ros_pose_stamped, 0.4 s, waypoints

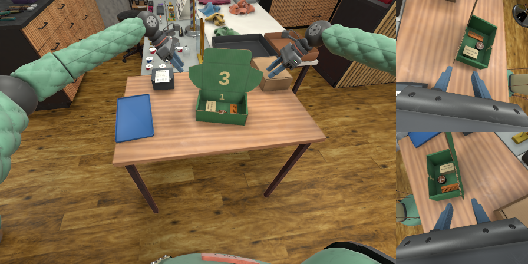R 844 -389 201, 12 58 -81, 98 -20 0, 44. L 904 9 209, -11 -56 -82, -99 8 9, 46. Head -5 50. Camera 142 -9 666, 63 -5 -77, -8 -100 0
right_pose: {position: {x: 0.8441, y: -0.3891, z: 0.2007}, orientation: {x: -0.736, y: -0.600, z: -0.242, w: 0.197}}
right_gripper: {position: 0.0440}
left_pose: {position: {x: 0.9043, y: 0.0092, z: 0.2094}, orientation: {x: 0.658, y: -0.692, z: 0.170, w: 0.243}}
left_gripper: {position: 0.0460}
head: {pan: -0.079, tilt: 0.872}

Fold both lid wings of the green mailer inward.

right_pose: {position: {x: 0.8438, y: -0.3888, z: 0.2007}, orientation: {x: -0.741, y: -0.595, z: -0.239, w: 0.198}}
left_pose: {position: {x: 0.9236, y: -0.0002, z: 0.2014}, orientation: {x: 0.601, y: -0.736, z: 0.197, w: 0.243}}
